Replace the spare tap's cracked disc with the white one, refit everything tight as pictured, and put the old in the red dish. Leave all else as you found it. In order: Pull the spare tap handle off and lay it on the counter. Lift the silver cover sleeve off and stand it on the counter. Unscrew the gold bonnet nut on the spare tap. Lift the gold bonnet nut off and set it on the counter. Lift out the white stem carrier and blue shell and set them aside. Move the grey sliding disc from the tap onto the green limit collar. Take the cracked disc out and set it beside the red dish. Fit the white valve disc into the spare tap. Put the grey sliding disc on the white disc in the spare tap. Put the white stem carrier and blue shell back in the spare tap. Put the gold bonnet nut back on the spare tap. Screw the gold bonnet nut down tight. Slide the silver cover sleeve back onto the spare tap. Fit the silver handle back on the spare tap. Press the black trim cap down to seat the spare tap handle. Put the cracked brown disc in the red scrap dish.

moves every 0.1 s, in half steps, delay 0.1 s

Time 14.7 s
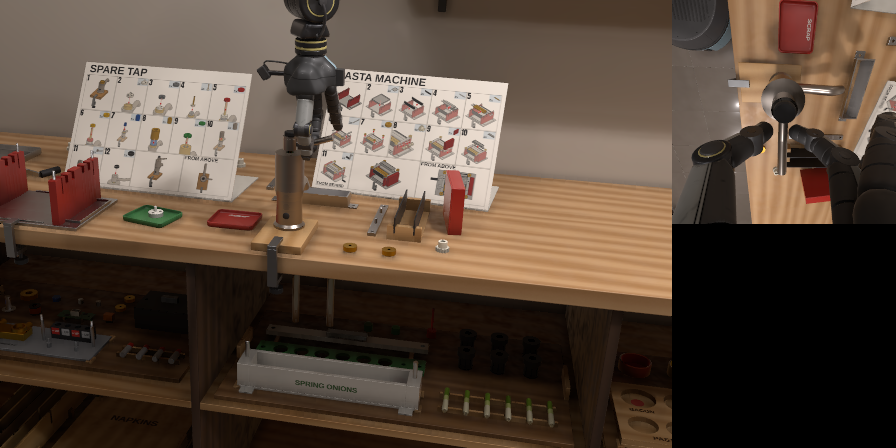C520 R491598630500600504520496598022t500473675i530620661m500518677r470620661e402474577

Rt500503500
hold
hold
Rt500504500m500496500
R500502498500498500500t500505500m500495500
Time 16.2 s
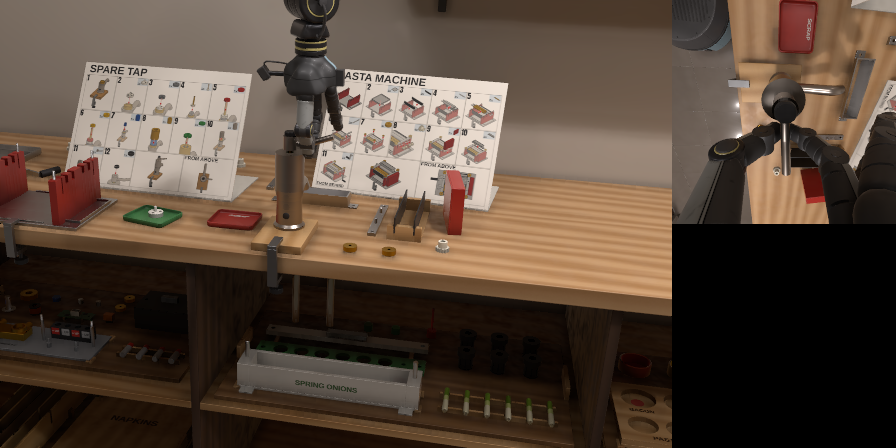C520 R491598630500600504521496598000t500488676i530620661m500509679r470620661e402474577

R498486498t500509496i500499501m500485493r500499501
R500484498t500511494i500495504m500482491r500495504
R502482500t500511495i500493505r500493505
R502478500t500511495i500493505m500483492r500493505
R500482498i500493505r500493505
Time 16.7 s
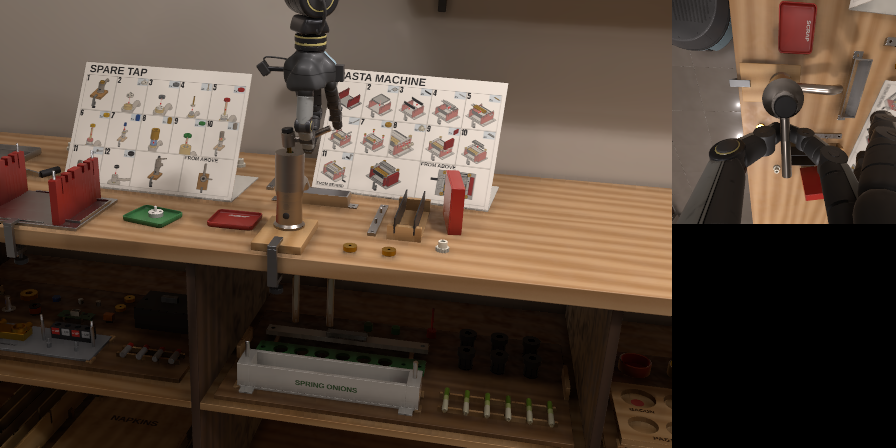C520 R491595630501600504521496598000t500490675i530613666m500504677r470613666e401473576

R500490500i500492505r500492505
hold
Rr500495503
Rt500507497i500498501m500489495
R500496500t500502499i500501500m500496498r500501500
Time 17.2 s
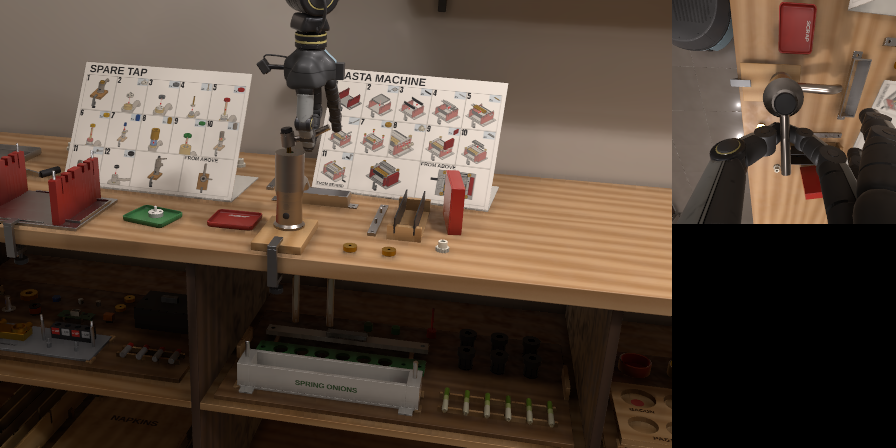C520 R491595630500600504521496598000t500491675i530604672m500504677r470604672e401473576

R500504498t500499500i500502499m500501500r500502499
R498510498i500502499
R498514500t500499500
R498512500t500498500i500505497m500503500r500505496
Rt500494500i500510492m500507500r500510493
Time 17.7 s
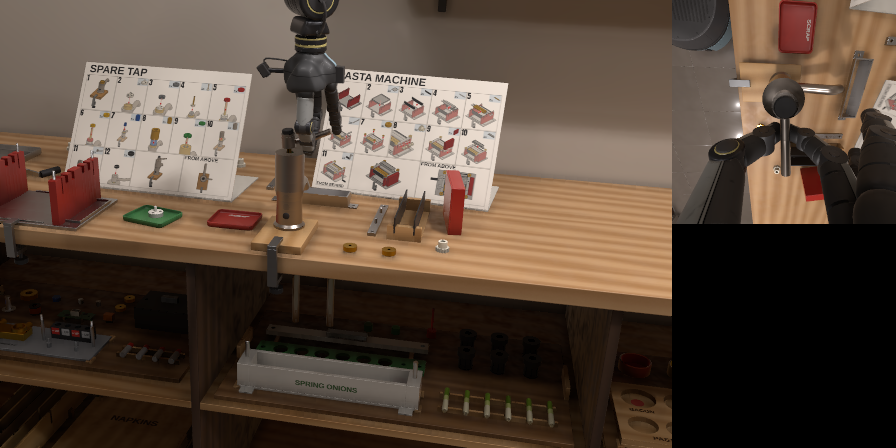C520 R491597630501600504521496598000t500489675i530607671m500507678r470606671e402473576

Rt500490500i500513490m500511500r500512491
R500498500t500487500i500510492m500513500r500513490
R498492500498500498500t500487500i500510491m500513500r500509492
R492484501499500494500t500487500i500509493m500512500r500506495
R479482504497500486500t500488500i500505496m500512500r500504497
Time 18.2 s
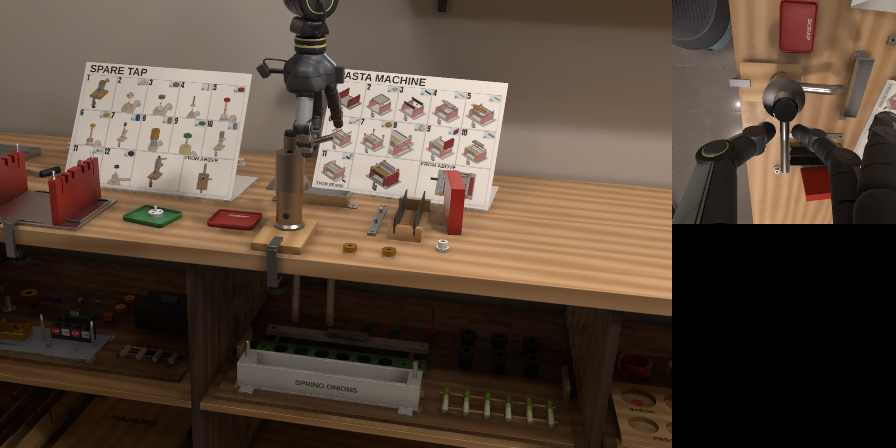C520 R491596629502600504521496598024t500475676i530618663m500522678r470622659e401473576

R467488507494500479500i500505496
R461494508493500473500t500496500i500503497
R461498508493500473500
R467498507494500477500i500502498
R476500503494500481500i500504496
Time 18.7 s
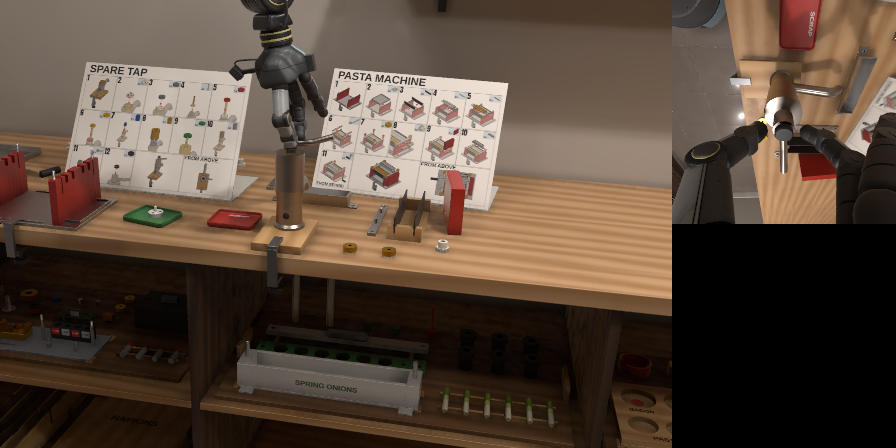C520 R483594631519598500520496598044t500465676i530622659m500532678r470625657e386467578

R486500503
R494500501498500496500
hold
hold
hold
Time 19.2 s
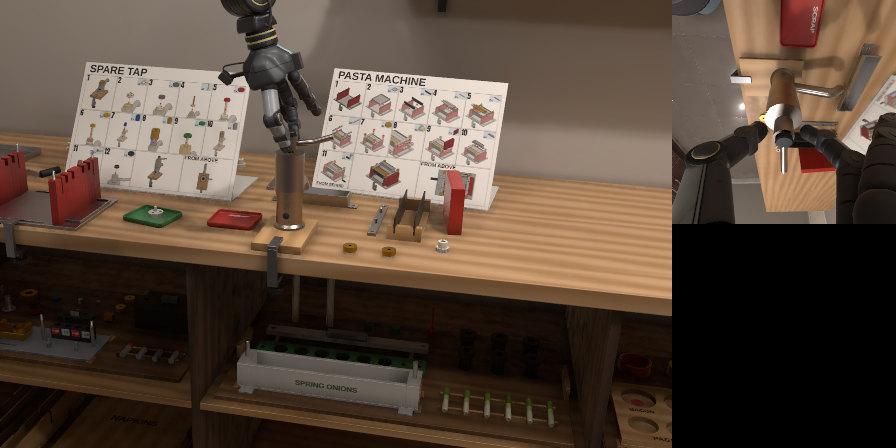C520 R480594631528596498520497598044t500465676i530622659m500532678r470625657e379466581

R500500498500490500500t500501500i500503497m500499500
R502500498500482500500t500505500m500496500
R502500496
Rt500505500i500503497m500496500
Rt500504500m500496500
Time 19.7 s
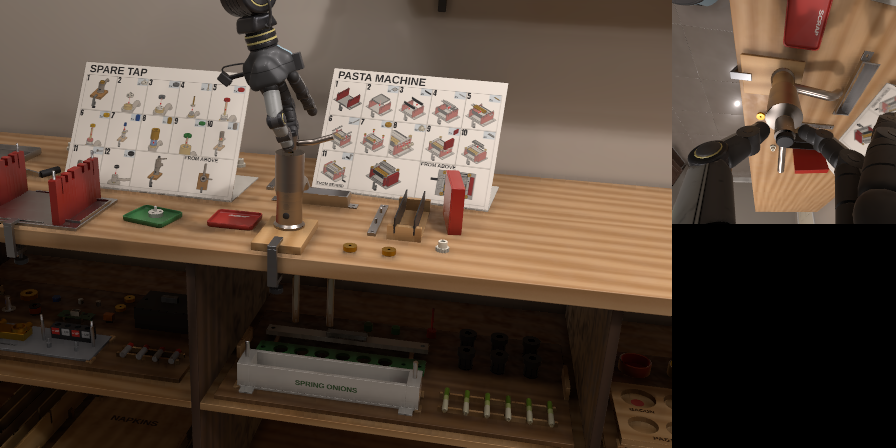C520 R481594631528596500512497599037t500469676i530621660m500529678r470625657e380464579

Rt500504500m500496500
Rt500504500m500496500
Rt500504500m500496500
Rt500504500m500496500
Rt500504500m500496500
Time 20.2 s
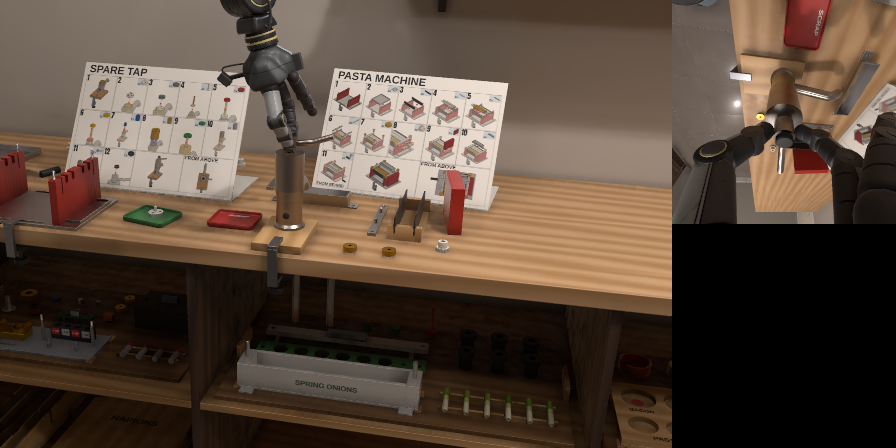C520 R481595631528596500512497599026t500474676i530621661m500524678r470625657e380464579

Rt500506498i500503497m500491497r500499501
Rt500518493i500500499m500472488r500496503
Rt500529486i500497503m500456475r500492506
Rt500532484i500494504m500453472r500493506
Rt500532484i500494504m500453472r500492506
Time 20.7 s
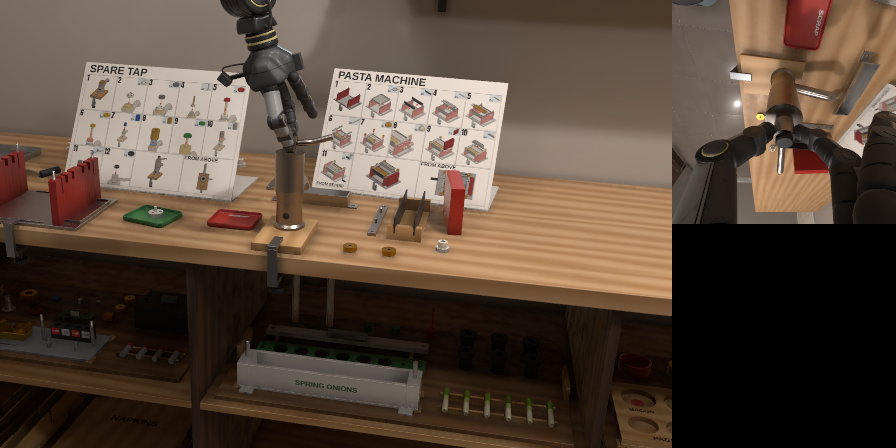C520 R481595631528596500512497599021t500477675i530617664m500521677r470620661e380465579

R500498500i500493505r500492506
R500488500t500527488i500492505m500458478r500492506
R500474500t500522491i500492505m500465483r500492505
R498456502t500516494i500492505m500473489r500492505
R495448506500496500500t500514495i500492505m500477491r500492505
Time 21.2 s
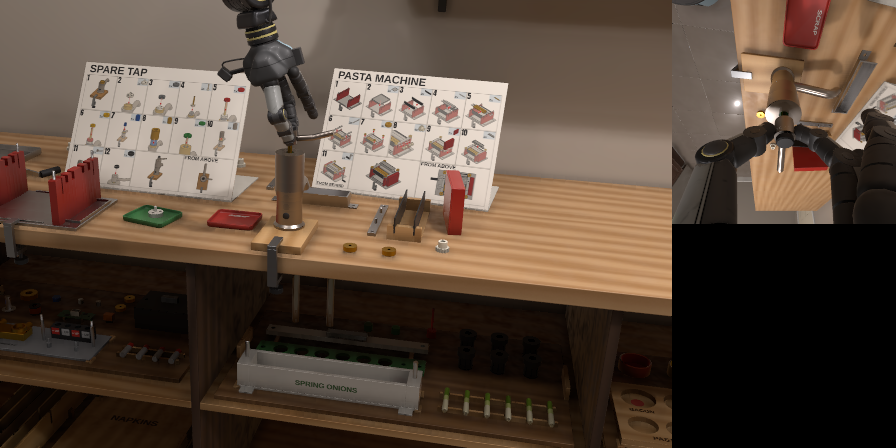C520 R481591631528596500512497599021t500478675i530605671m500522677r470608670e380464578

R488462517500484502500t500517494m500472488r500492504
R481488528499472506500t500521492i500498501m500467485r500495503
R475518546499458508500t500524490m500462481
R468540559499448508500t500528487m500458477r500497501e528514505
R461552568497438510500t500530485m500454473r500499500
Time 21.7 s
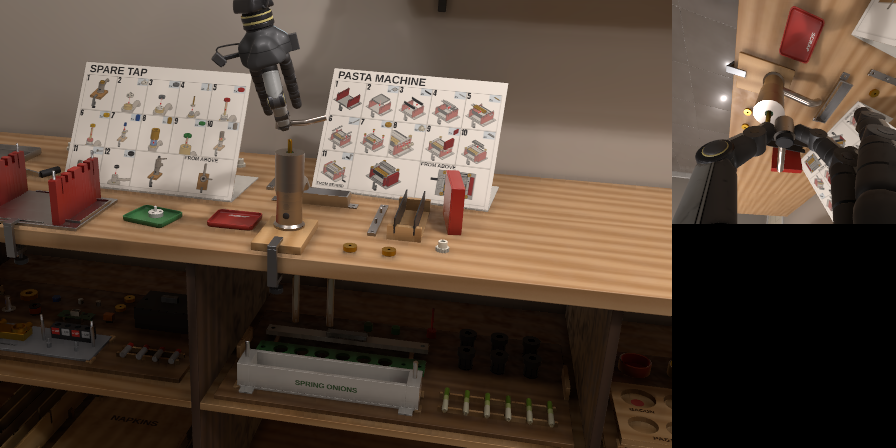C520 R476588639523597506487497599021t500477675i530600675m500521677r470600675e381461573

R456556574497434510500t500532484i500499500m500452472
R459560570497432510500r500498501
R461564566495432510500t500531485
R466568559495432510500i500498501
R471574551493432509500
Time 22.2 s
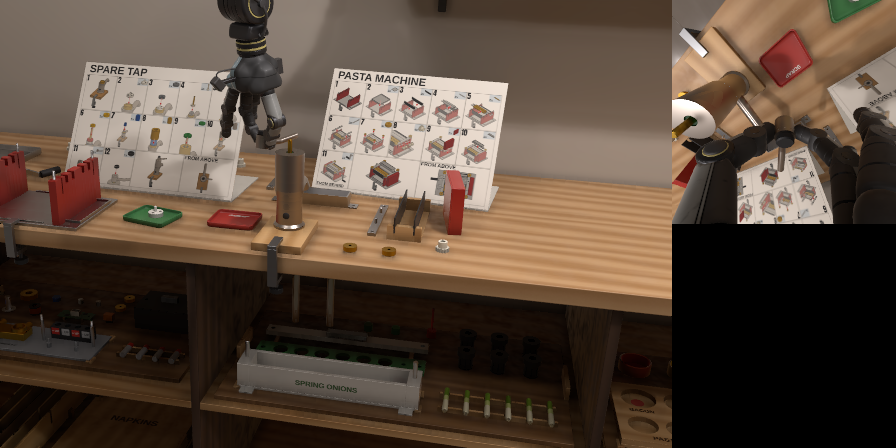C520 R465603658509599511432498574020t500478675i530599675m500521677r470596676e392469578

R478578540493432507500
R482584534491432505500
R485590525492434503500
R490590519492438503500e539568532
R495576510494450501500e531558527
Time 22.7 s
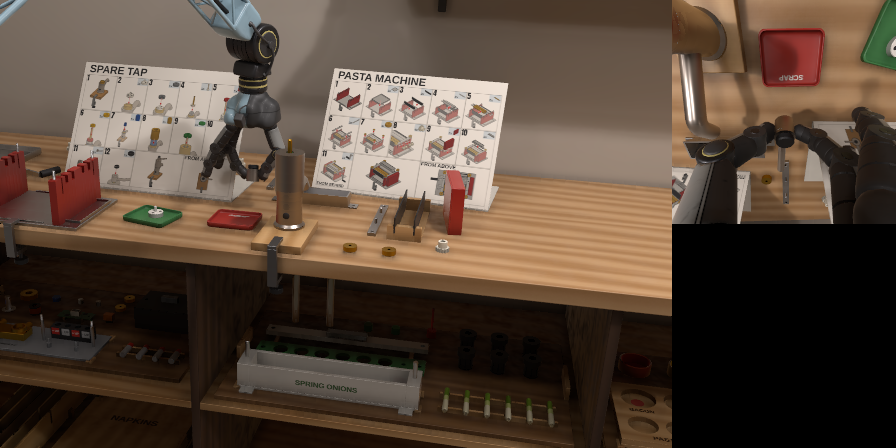C520 R459626667498600504402497520020t500478675i530597676m500521677r470596676e406486586

R498560504496464502500e522544520
R498542500498482500500e513528511
R500528500e507516507
R500512500e502506502
Re500498500
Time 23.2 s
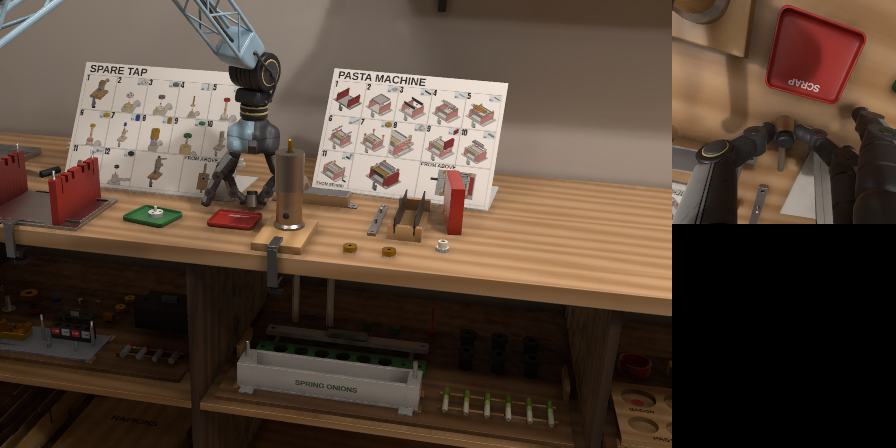C520 R459639668497600500400497498020t500478675i530597676m500521677r470596676e412497591

hold
hold
hold
hold
R500500500500498500500t500524490i500499500m500462481
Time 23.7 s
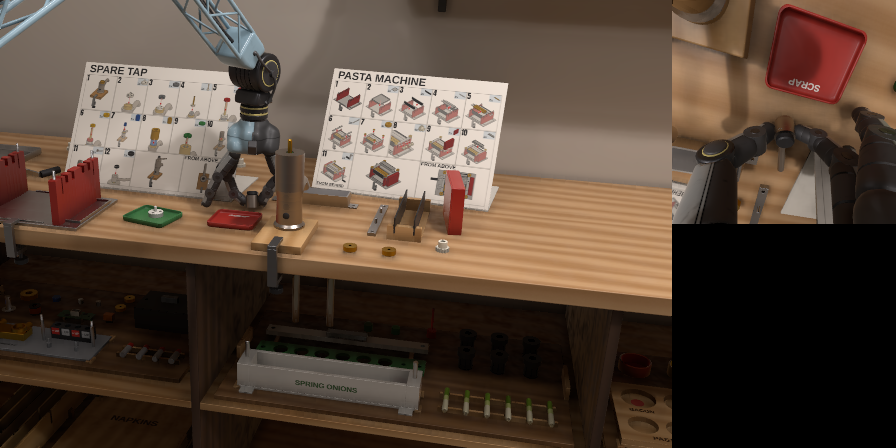C520 R459638668497600501400497498020t500478675i530597676m500521677r470596676e412497591

R500500500500496500500t500508497m500486495
R500500500500498500500t500499500i500501500m500499500
R500498500500502500500i500501500m500501500
hold
Rt500500499
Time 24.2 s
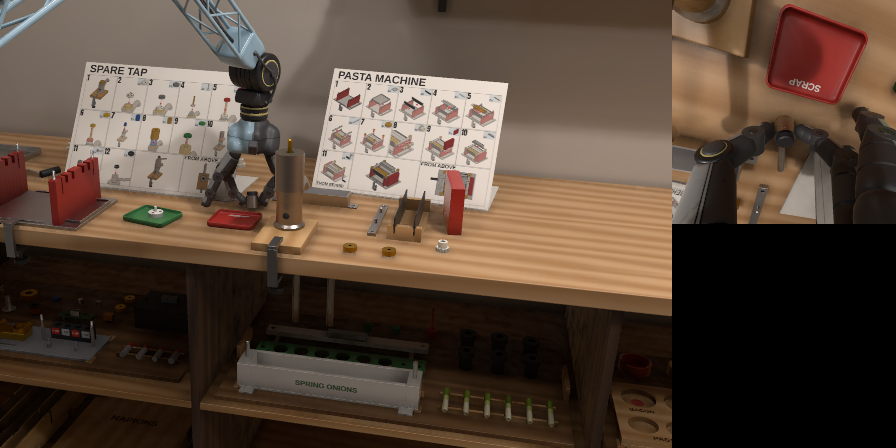C520 R459638668497600501400497498025t500476675i530597676m500524678r470596676e412497591

Rt500498500m500501500
Rt500492500i500509495m500506499r500510495
R500490498t500487501i500515491m500511500r500517490
R500476498t500486501i500520487m500513500r500517490
R500454500500504500500t500487501i500518487m500512501r500515490
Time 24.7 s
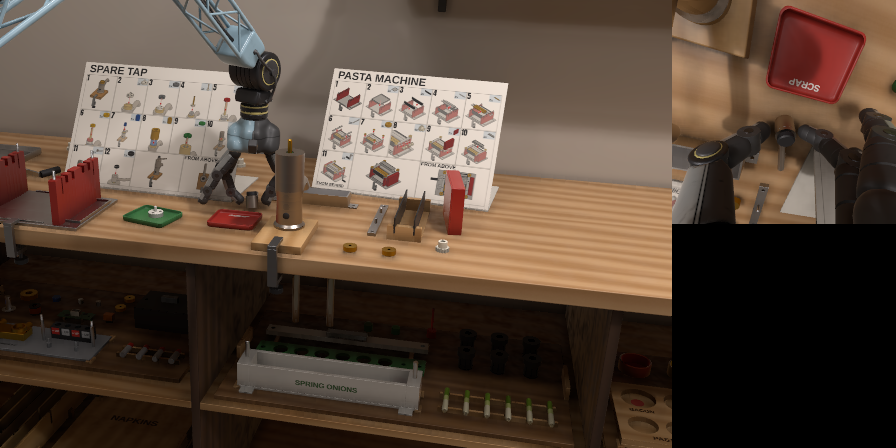C520 R459637668497600501400497498041t500467675i530607670m500531678r470607670e412497591

R500436500500510500500t500488500i500513490m500511500r500513490
R500418500500530500500t500491500m500508500r500510492
R500406500500550500500t500494500i500504497
R500400498500562500500r500505496
R500400496500564500500i500501499
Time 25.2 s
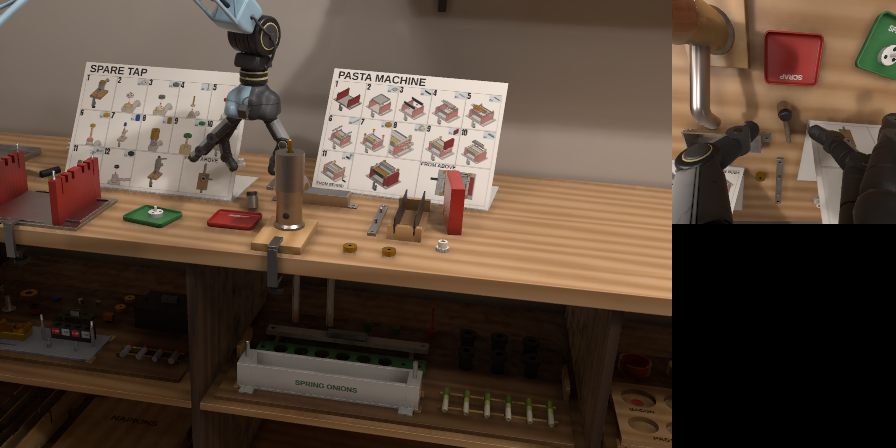C520 R459617668498600502403497525068t500454676i530624657m500544678r470623659e406487587

R507408487500566500500m500501500e455458487
R512418477498566502500
R520432466498566502500i500502498
R529442457500566500500
R534454445500566500500
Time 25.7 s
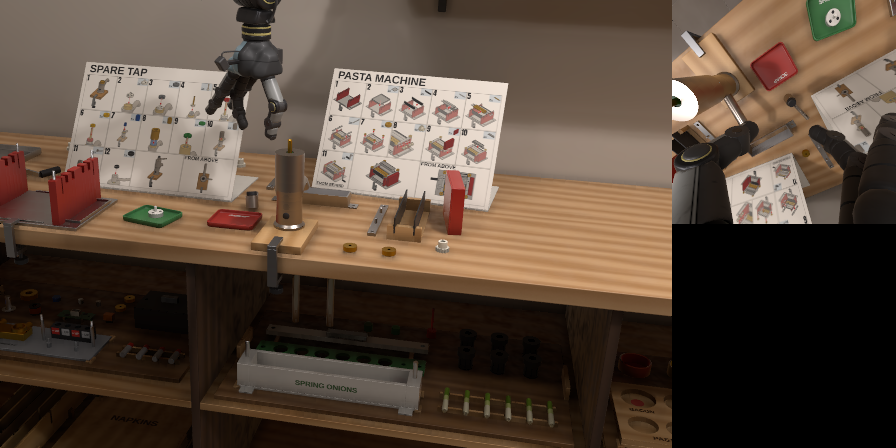C520 R462595662499600503436497576069t500453676i530623659m500545678r470625657e396475582

R537464437498566502500i500503497
R544478426498566502500
R551490419498566500500
R551496417500562500500
R546502422500556500500
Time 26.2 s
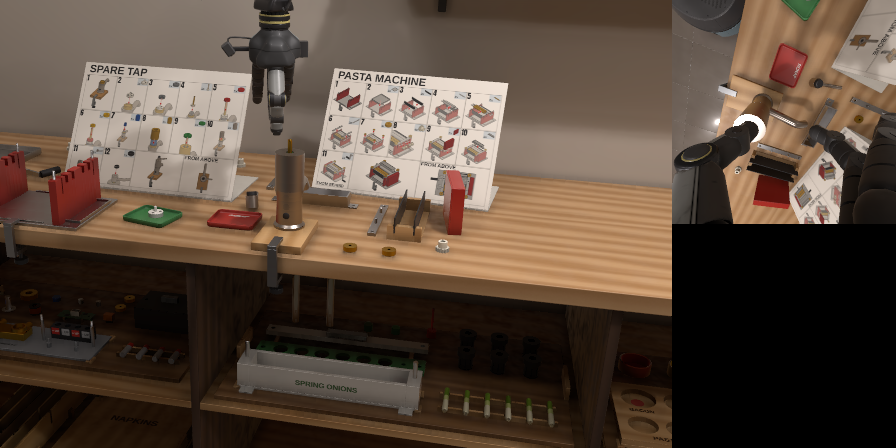C520 R474588643500600502492498600069t500453676i530622659m500545678r470625657e393469576

R536522439498542500500
R524542460498526500500
R512562483500512500500
R503568494500504500500e514524524
R500554498
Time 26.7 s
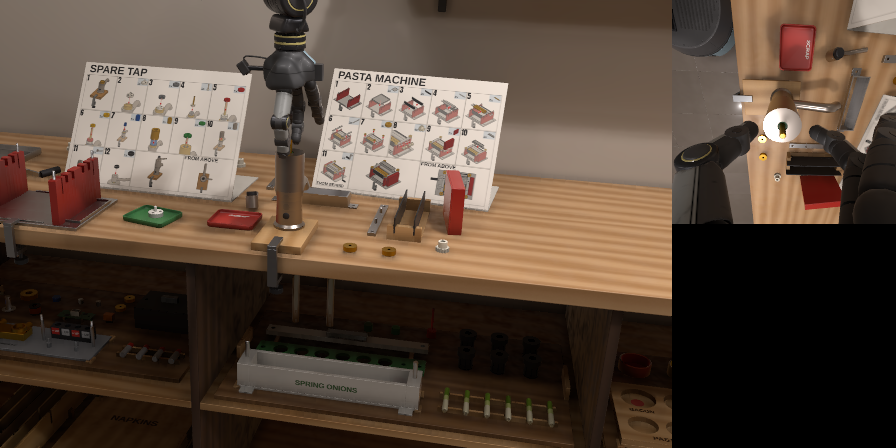C520 R481598632500600502521498598069t500453676i530622659m500545678r470625657e397470575

R498534502
R498514500
hold
hold
hold
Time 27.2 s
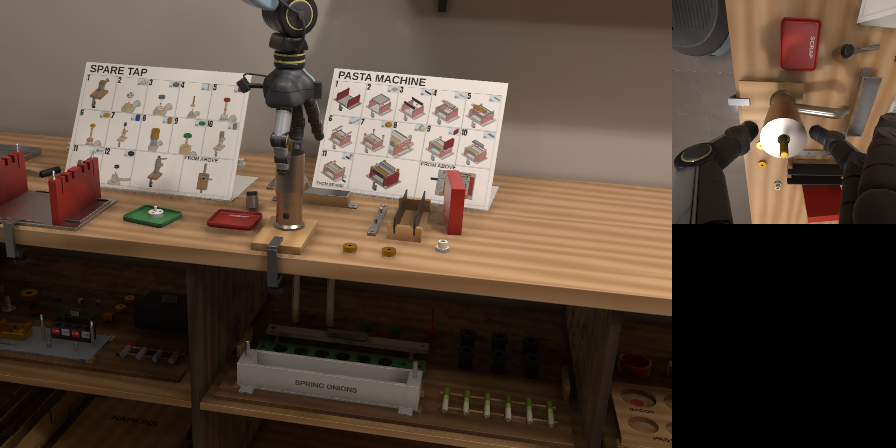C520 R481605631500600502521498598069t500453676i530622659m500545678r470625657e398473578

hold
R500500500500498500500t500504500i500502498m500497500
R500500500500496500500t500505500m500495500
R500498500500500500500t500505500
Rt500505500i500503497m500495500
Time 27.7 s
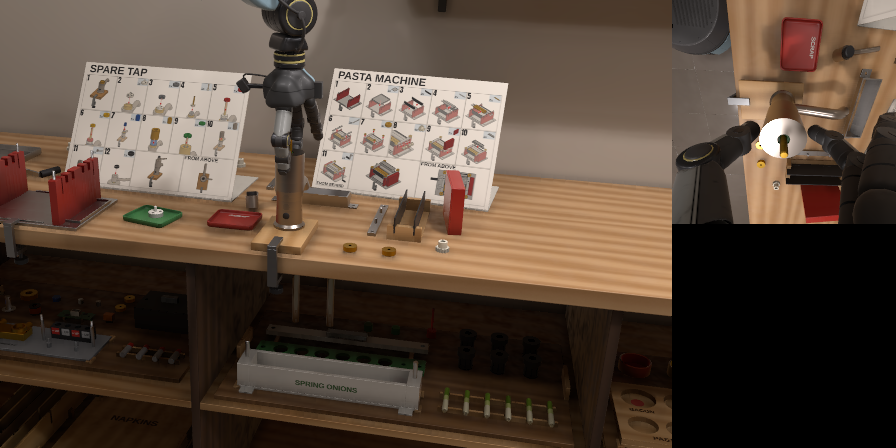C520 R481605631500600502519498598063t500456676i530621660m500542678r470625657e398473578

R500500500500502500500t500505500m500495500
Rt500505500m500495500
Rt500500499m500495500
Rt500506499m500492499r500499501
Rt500518495i500501499m500473492r500495504
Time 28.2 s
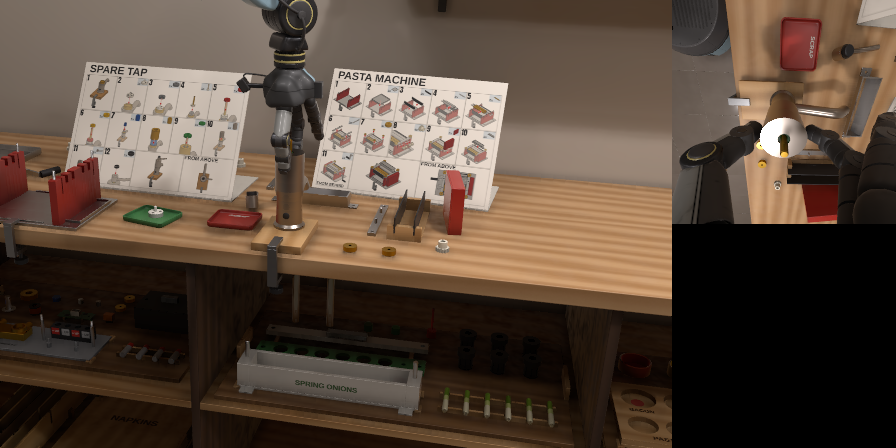C520 R481605631500600502520498598055t500459676i530621661m500537678r470625657e398473578

Rt500531491i500497502m500458483r500493506
Rt500534489i500493505m500453480r500493506
Rt500534488i500493505m500453479r500492506
Ri500496503r500492506
R500496500t500533489m500452479r500492506
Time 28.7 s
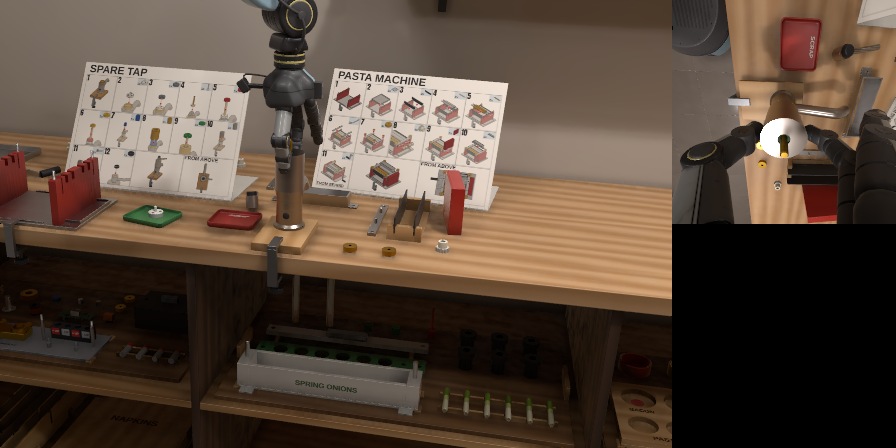C520 R481605631500600502521498598051t500462675i530608670m500536677r470615665e398473578

R500486502i500501499r500492505
R500474500r500492505
R500454500
R500436500i500503498r500494503
R500426500
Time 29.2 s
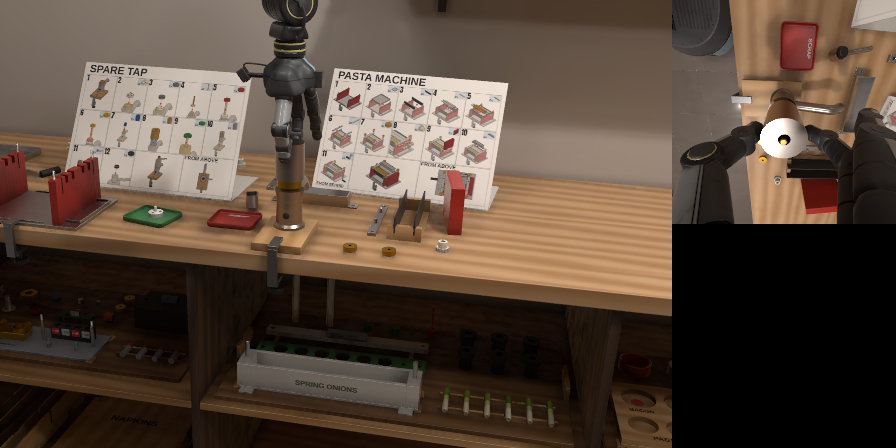C520 R481598631501600502520498598051t500462675i530604673m500536678r470605672e397471577

R500426500r500495502
R504422498r500495502
R513420495500498500500i500503498r500495502
R535434488500490500500
R560458482498484502500
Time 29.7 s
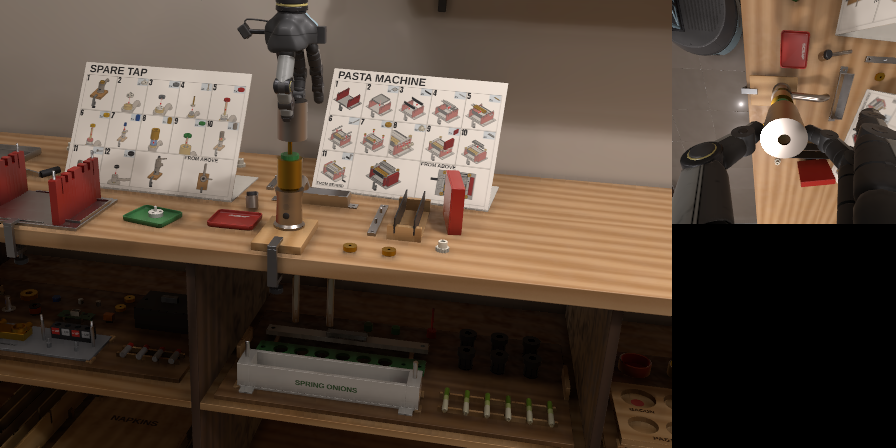C520 R483577631501600502519497598051t500462675i530605672m500536678r470596675e393465571

R585486477498478502500
R599504474500474500500
R604518470500472500500
R602532468500474500500e574556502
R591554473500476500500
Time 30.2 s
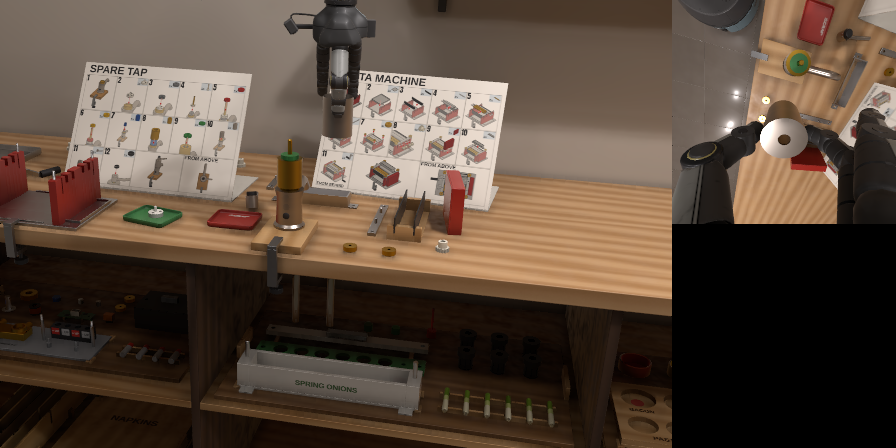C520 R507576624499600501496499600051t500462675i530605672m500536678r470595676e408473569

R577570478502478498500
R556588484502484498500
R537600488500490498500
R519608496
R506610499
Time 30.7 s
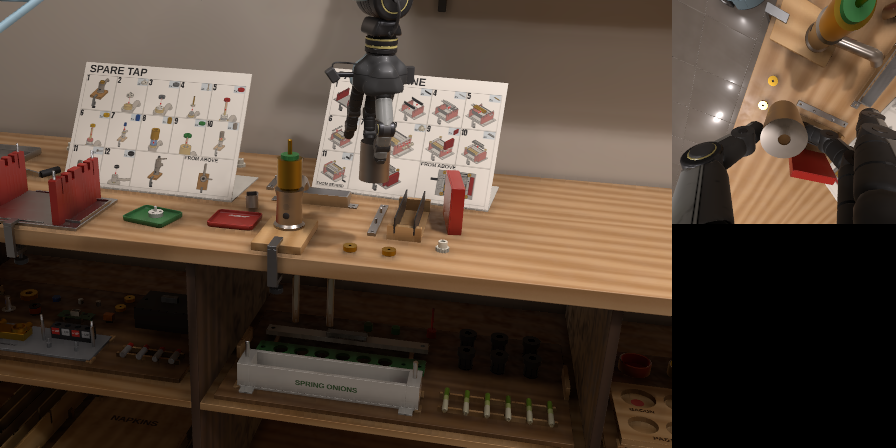C520 R523598619499600501481498598051t500462675i530605672m500536678r470595676e425489570

R500608500
R498602502
R498586502e512536517
R498566500
R498544500
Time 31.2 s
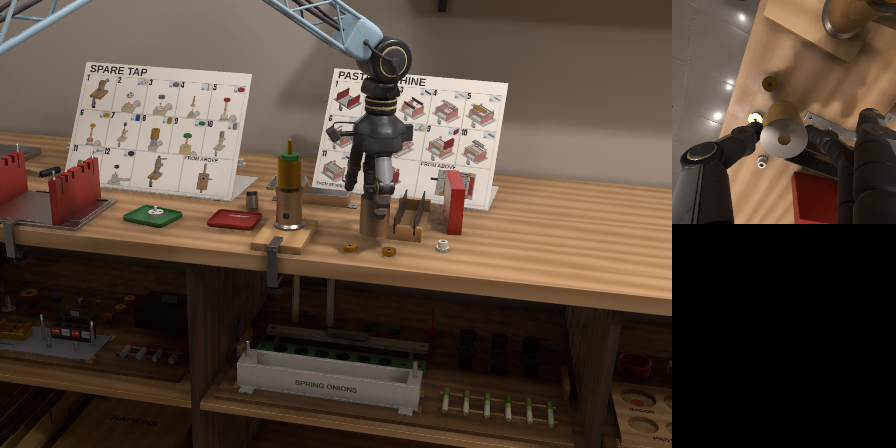C520 R524624619499600501481499598051t500462675i530605672m500536678r470595676e431500574

R498528500
hold
R498502500
hold
R500500500
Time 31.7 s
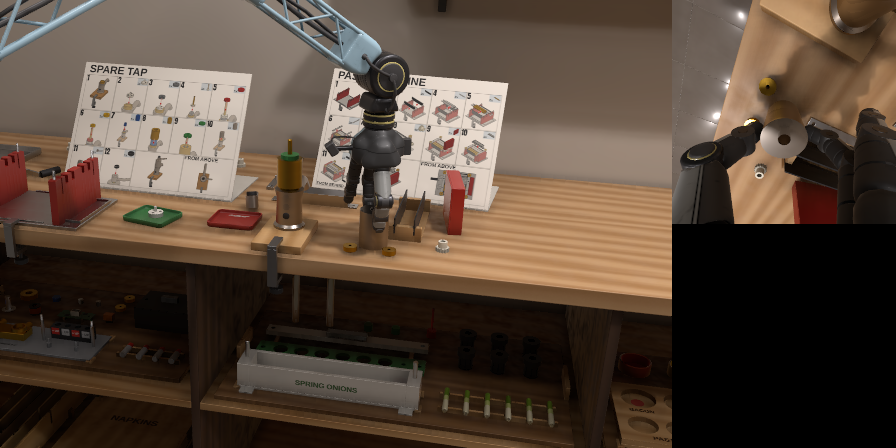C520 R523629619500600502481498598051t500462675i530605672m500536678r470595676e432503575

hold
hold
R500500500500496500500t500517496i500501499m500474493
Rt500499500i500501500m500499500
Ri500501500m500500501
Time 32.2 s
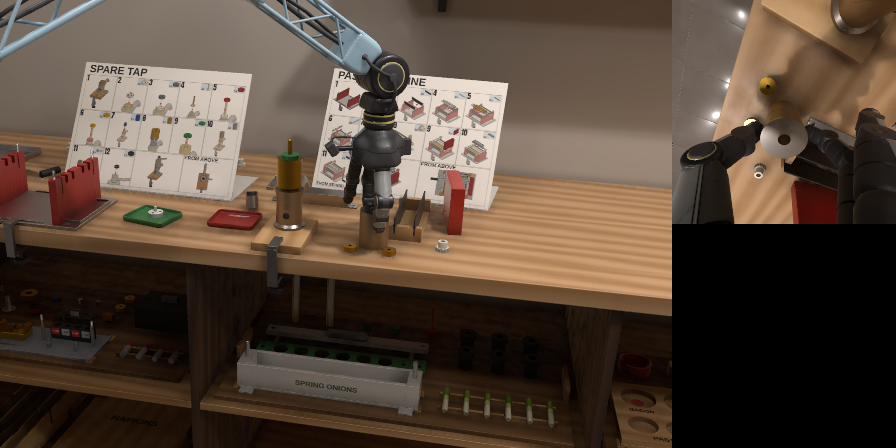C520 R523629619500600502480498598052t500461675i530604673m500536678r470595676e432503575

R500500500500502500500m500500499
Rt500500499m500500499
R498498500500502500500t500499500i500501499m500501500r500502499
R498488500t500496500i500503498m500504500r500504498
R500474500t500493500i500512492m500507500r500515492
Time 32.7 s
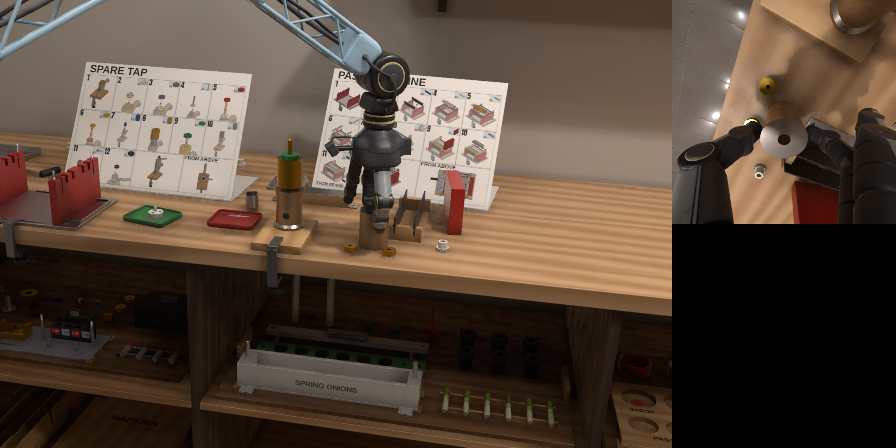C520 R523629619499600502481498598057t500459675i530604673m500539678r470596675e432503575

R500458500500506500500i500510493m500505500r500520488
R500448500500518500500t500497500i500514489r500519488
R498442502500538500500i500509493r500513490
R498440500500556500500t500500501i500509493r500509493
R496444500500566500500r500506495
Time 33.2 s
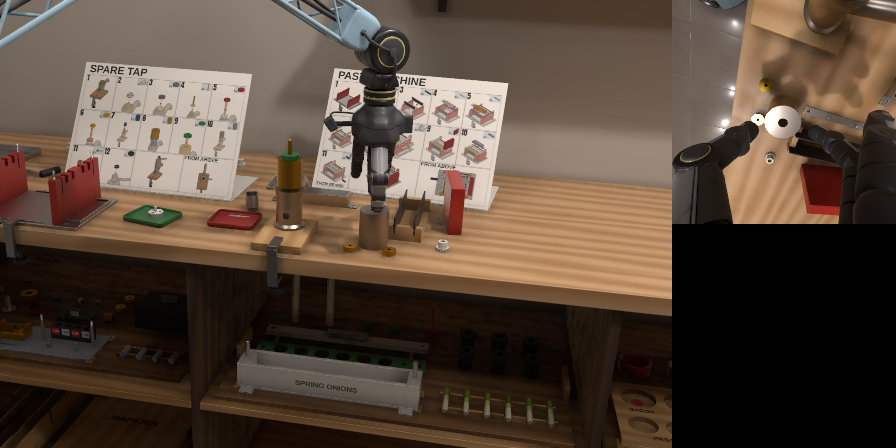C520 R523617619500600502501498600068t500453675i530614666m500544678r470619661e429498575

R494448501500568500500r500504497
R492450503500568502500i500505496
R487454505500568502500i500505496e467488523
R483456504500568500500i500505496
R477460508498568500500i500505495
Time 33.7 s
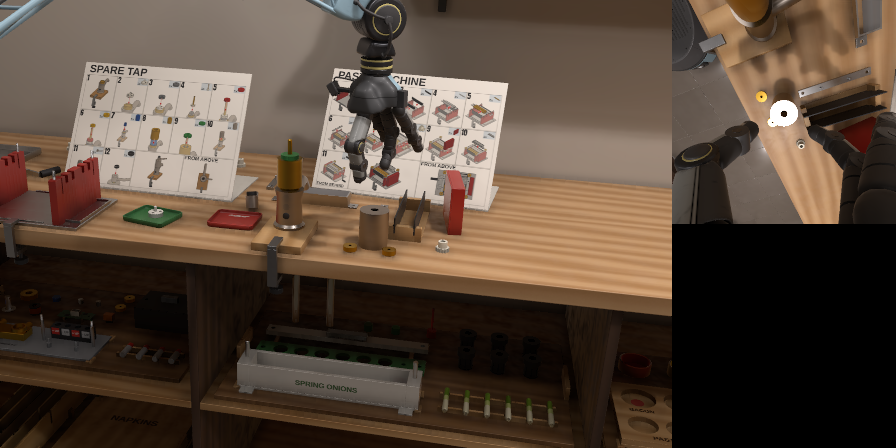C520 R521603620501600502560498580068t500453676i530621661m500544678r470625657e421493579

R475462507498568502500
R475468507500566502500
R469470509500566500500
R465472508500568500500
R461476512500568500500
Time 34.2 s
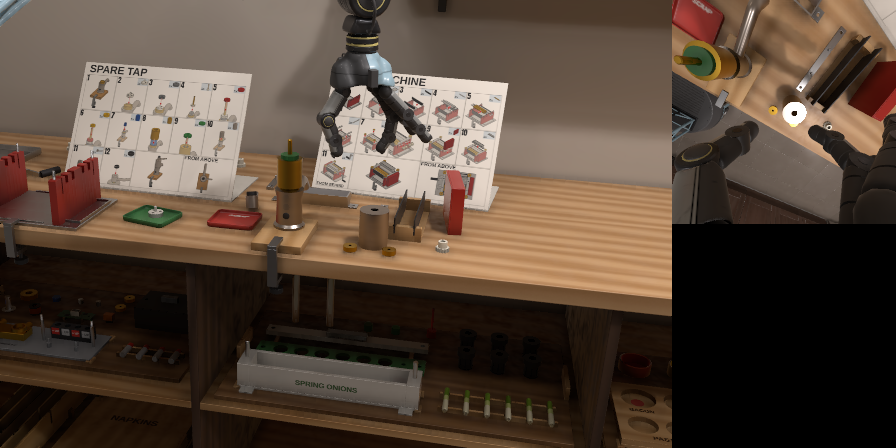C520 R514594622501600500596499528068t500453676i530625657m500544678r470624657e411488584

R459482512500568502500
R452484513500566502500
R450484513500566502500e447490527
R448488517500568500500
R446492517500568500500
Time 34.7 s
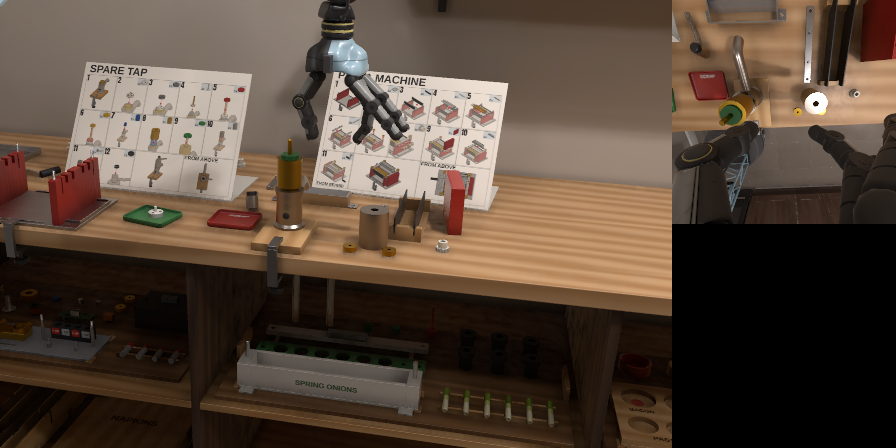C520 R502589625501600500594499466068t500453676i530625657m500544678r470624657e399484589

R444492514500568502500
R444492514500566502500
R444500516500566500500
R446510517500566500500
R454532513500556502500
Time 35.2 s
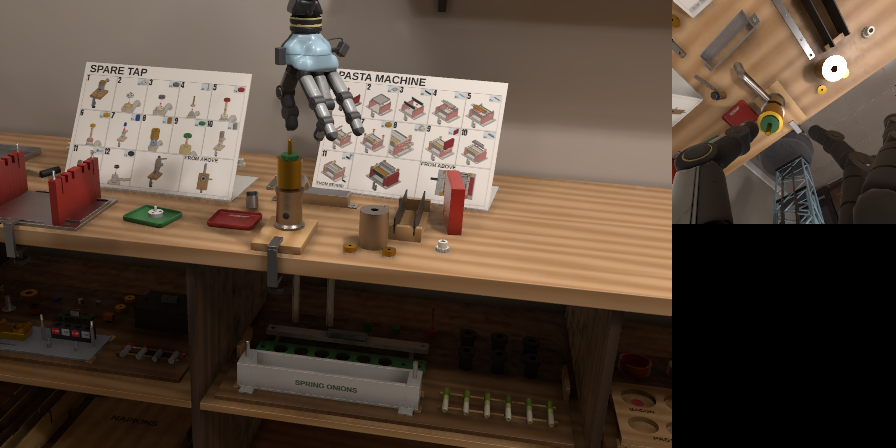C520 R487589629501600500555500417068t500453676i530625656m500544678r470624657e384481595

R467556509500540502500e475524532
R483572506500522500500
R494574503
R498558500
R500536498
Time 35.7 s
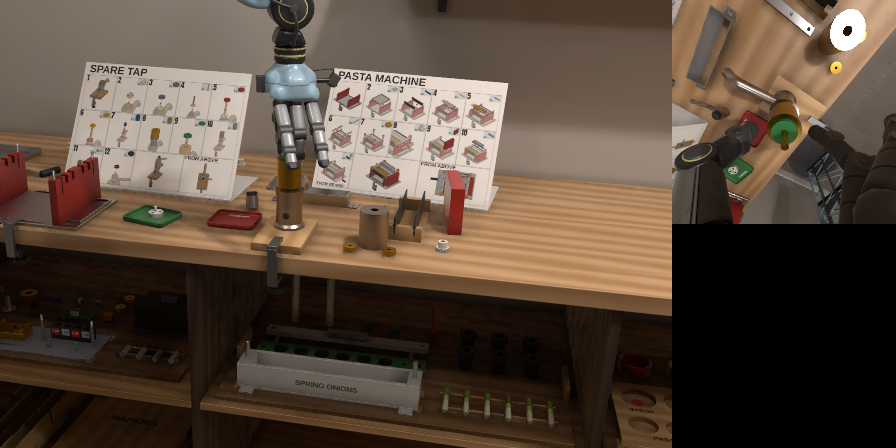C520 R481604631500600500532500405068t500453676i530625656m500544678r470624657e379487602

R500514500
R500504500
R500500500
hold
hold
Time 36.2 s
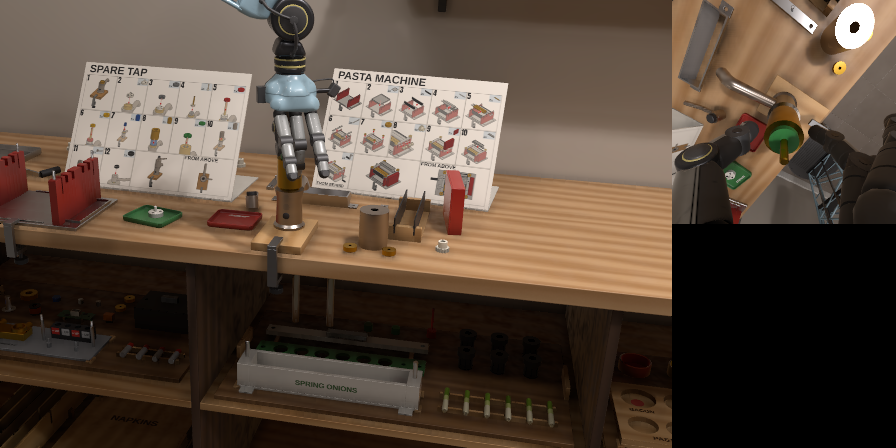C520 R481607631500600500532500405068t500453676i530625656m500544678r470624657e380489603

hold
R500500498500498500500t500502500m500498500
Rt500505500m500495500
Rt500505500
R500500500500502500500t500505500m500495500
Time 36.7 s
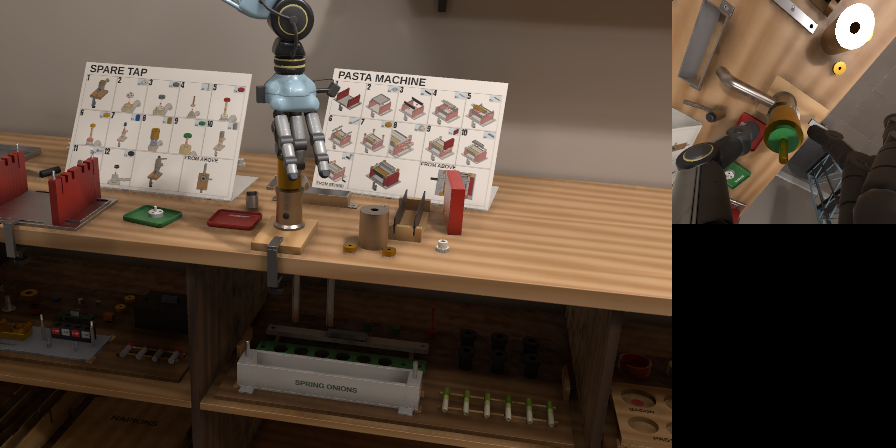C520 R481607631500600500533500406063t500456676i530625656m500541678r470624657e380489603

Rt500505500m500495500
Rt500505500m500495500
Rt500505500m500495500
Rt500506500m500495500
Rt500506500m500495500
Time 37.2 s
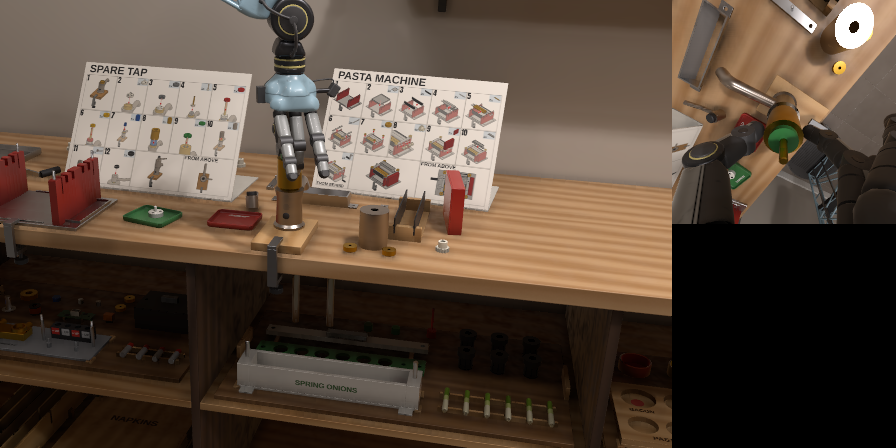C520 R481607631500600500532500405049t500462676i530625656m500535678r470624657e380489603

Rt500501500m500495500
Rt500511497i500497503m500484496r500497502
Rt500522493i500494505m500468488r500494505
Rt500532488i500493506m500456479r500493506
Ri500492506r500492506
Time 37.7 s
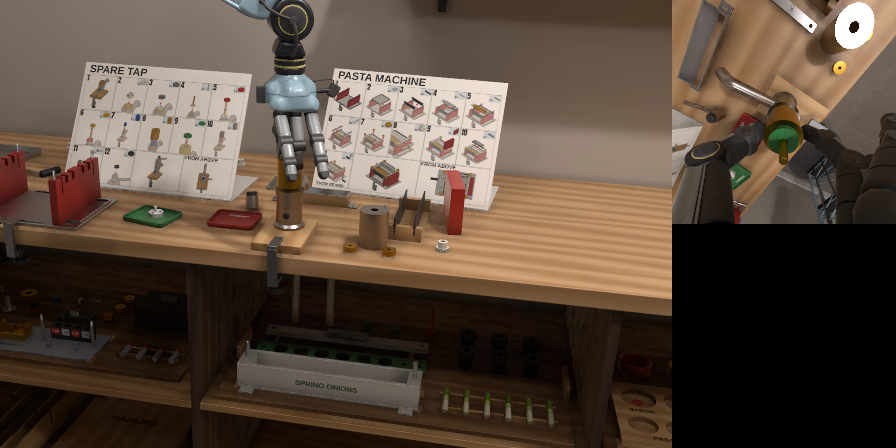C520 R481608631500600500532500405043t500465676i530621660m500531678r470621660e380489603

Rt500532488i500492506m500456479r500492506
R500498498500496500500i500492506m500456480r500492506
R502498498500476500500i500492505r500492505
R502498498500450500500i500492505r500492505
R502498498500428500500i500492505r500492505
